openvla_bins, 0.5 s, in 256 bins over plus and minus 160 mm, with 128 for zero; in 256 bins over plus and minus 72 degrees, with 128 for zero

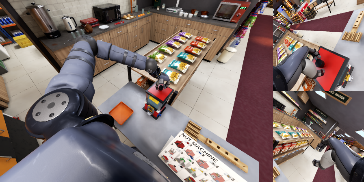R 547 164 208, 15 8 99, 22 -97 4, 37, tips 15 20 124, 23 73 125, 6 73 126, -10 40 66, -21 39 60. L 175 -26 647, -1 62 79, -95 24 -20, 42, tips 15 -18 124, 24 -75 125, 7 -75 125, -10 -40 66, -21 -39 59. Base. Head 40 52. Camera 824, 0 -61 -79

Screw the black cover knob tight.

128 128 128 128 128 128 100 128 128 128 128 128 128 128 128 128 128 128 128 128 128 128 129 127 129 128 74 57 111 128 128 128 128 128 128 128 128 128 128 128 128 128 128 128 128 128 128 128 128
